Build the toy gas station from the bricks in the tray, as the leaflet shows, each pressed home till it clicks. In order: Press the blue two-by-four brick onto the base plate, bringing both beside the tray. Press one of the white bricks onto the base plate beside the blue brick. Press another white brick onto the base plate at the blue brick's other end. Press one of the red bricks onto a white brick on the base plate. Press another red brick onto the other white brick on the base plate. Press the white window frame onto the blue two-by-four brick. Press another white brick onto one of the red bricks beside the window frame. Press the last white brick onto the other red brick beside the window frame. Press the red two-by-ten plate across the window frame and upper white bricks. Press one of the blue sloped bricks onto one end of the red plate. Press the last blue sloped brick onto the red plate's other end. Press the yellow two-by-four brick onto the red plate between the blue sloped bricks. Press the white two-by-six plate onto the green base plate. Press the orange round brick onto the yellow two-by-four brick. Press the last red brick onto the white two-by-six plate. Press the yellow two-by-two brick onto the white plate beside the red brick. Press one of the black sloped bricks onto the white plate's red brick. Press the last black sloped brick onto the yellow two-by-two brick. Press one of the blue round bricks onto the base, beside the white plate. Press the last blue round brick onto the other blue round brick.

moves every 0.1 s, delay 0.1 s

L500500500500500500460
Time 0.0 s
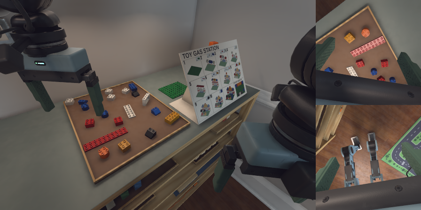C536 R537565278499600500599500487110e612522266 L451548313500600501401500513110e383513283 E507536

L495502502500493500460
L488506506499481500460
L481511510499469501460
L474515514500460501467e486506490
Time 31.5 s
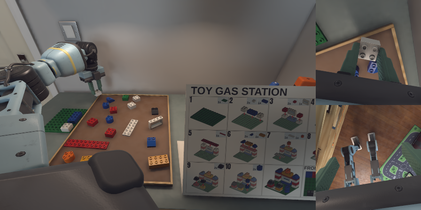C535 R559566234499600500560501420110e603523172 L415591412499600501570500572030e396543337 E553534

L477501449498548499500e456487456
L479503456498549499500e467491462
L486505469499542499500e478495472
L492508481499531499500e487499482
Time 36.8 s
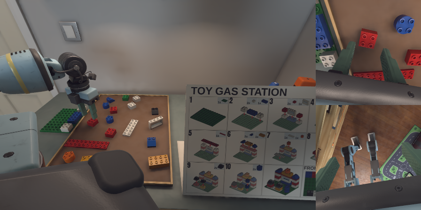C535 R559566234499600500560501420110e603523172 L427592367499600500592501460045e375537311 E553534

hold
L500510501
L499520503
L499523502
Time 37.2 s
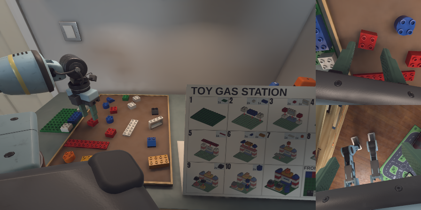C535 R559566234499600500560501420110e603523172 L427596368500600500592500460045e375537311 E553534

L499519501
L500512500e500505501
L500506500e498504498
hold
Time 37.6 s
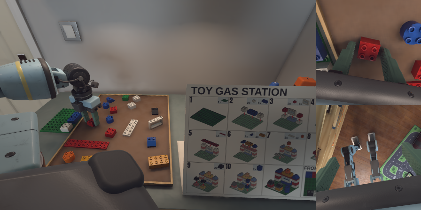C535 R559566234499600500560501420110e603523172 L427602368500600500592500460045e375538312 E553534

hold
hold
L500500500500500500460
L500500500500500500460
L500500500500499500460
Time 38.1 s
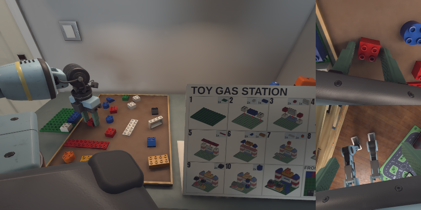C535 R559565234499600500560501420110e603523172 L427602368500600500592500460034e375537312 E553534

hold
L500500500500500500500
hold
hold
L497488499
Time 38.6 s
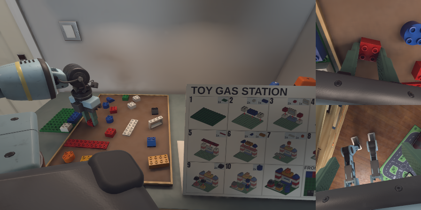C535 R559565234499600500560501420110e603523172 L427602368500600500592500460030e375537312 E553534

L491477497500499500500
L474476490500494500500
L459481484500489500500e485496464
L454487483500483500500e485497460
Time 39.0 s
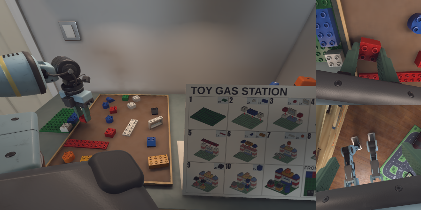C535 R559565234499600500560501420110e603523172 L416593364500600500595500468030e370535302 E553534

L460493485500480500500e490496467
L472499490500483500500e495497479
L484504495500488500500
hold
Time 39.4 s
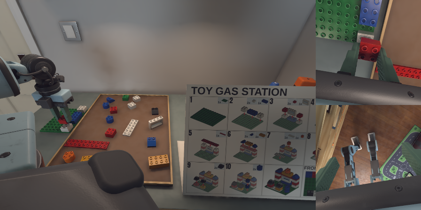C535 R559566234499600500560501420110e603523172 L404592359500600500600500492030e367534291 E553534

L498502500
hold
hold
L500505500
L499510500
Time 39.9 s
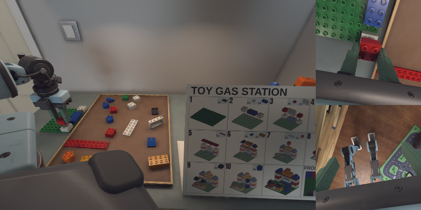C535 R559566234499600500560501420110e603523172 L403593359500600501600500493030e367534291 E553534

L499510501
L500507501
L500504500
L500502500
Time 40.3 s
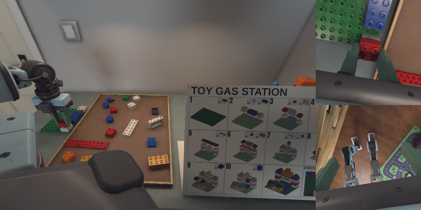C535 R559566234499600500560501420110e603523172 L403596360500600500600500493030e367535291 E553534

L500503501
L501503502
L502504500
L502504498
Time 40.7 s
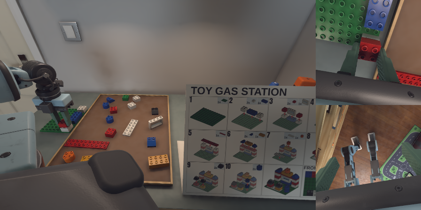C535 R559566234499600500560501420110e603523173 L403596360500600500600500494030e367535292 E553534

L500505498
L497507499
L498511500
L499515500e500505502
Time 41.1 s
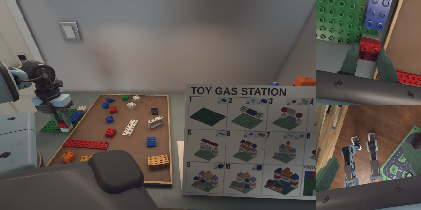C535 R559566235499600500560501420110e603523173 L403596360500600501600500493030e367535292 E553534

L500512500e499506500
L499508500
L499507500
hold
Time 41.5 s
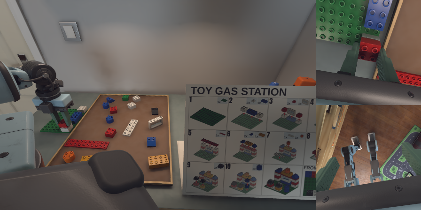C535 R559566234499600500560501420110e603523173 L403596360500600500600500493030e367535292 E553534

hold
L499501500
L499496500
L500495500
L500495500
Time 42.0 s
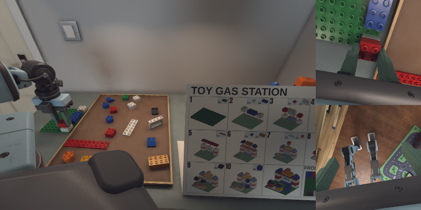C535 R559566234499600500560500420110e603523172 L403595359500600501600500493030e367535291 E553534

hold
hold
hold
L501501499
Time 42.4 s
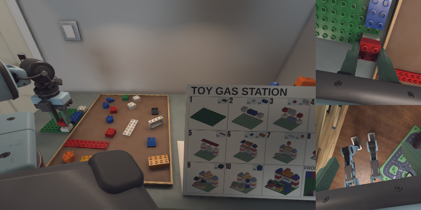C535 R559566234499600500560501420110e603523172 L403595360500600500600500493030e367535291 E553534

L502502499
L501503500
L500504500
L500504500
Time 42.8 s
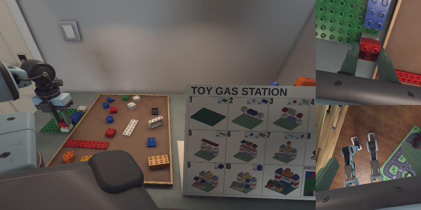C535 R559566234499600500560501420110e603523172 L403596359500600500600500493030e367535291 E553534

L500503500
L500502501
L500502502
L501503501
L502503498
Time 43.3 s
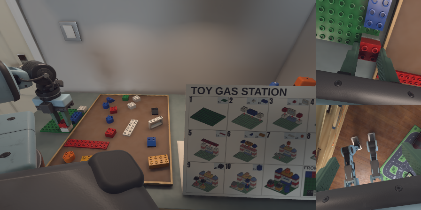C535 R559566234499600500560501420110e603523173 L403596360500600500600500494030e367535292 E553534

L500505498
L497506499
L498510500
L499514500e500505502
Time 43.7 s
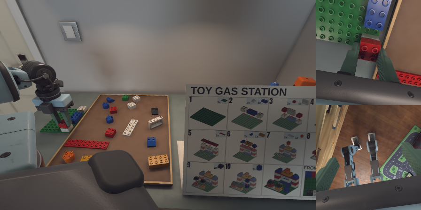C535 R559566234499600500560501420110e603523173 L403596360500600501600500493030e367535292 E553534

L499511501e500505502
L499507500e500503500
L499506500
hold
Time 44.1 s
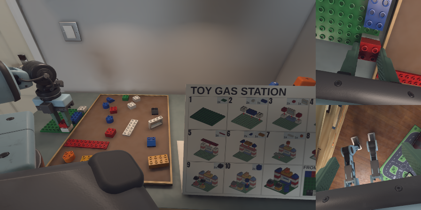C535 R559566234499600500560501420110e603523173 L403596359500600500600500493030e367535292 E553534

hold
L499501500
L499496500
L500494501
L500495500
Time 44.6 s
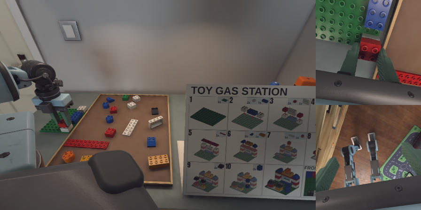C535 R559565234499600500560500420110e603523172 L403595359500600501600500493030e367534291 E553534

hold
L500499500
hold
hold
L501502500
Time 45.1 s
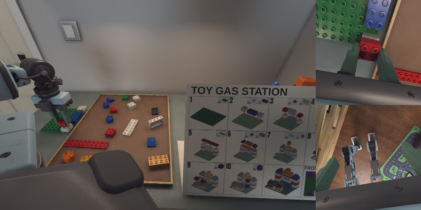C535 R559565234499600500560501420110e603523172 L403594359500600500600500493030e367534291 E553534

L501504500
L500504500500499500500
L500504500
L500504500500500500500
